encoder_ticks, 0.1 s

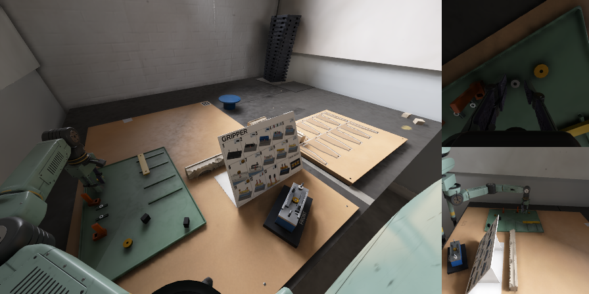R joints -45 92 88 56 90 93 108, 864 198 36, 0 0 -100, 88 -48 0, 34. Torso joints 604. Base. Camera 230 -44 574, 67 -41 -62, -52 -86 0
1532,3095,3050,2688,3066,3101,3272,34,604,0,0,2048

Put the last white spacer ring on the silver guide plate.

1533,3089,3053,2686,3069,3095,3273,34,604,0,0,2048
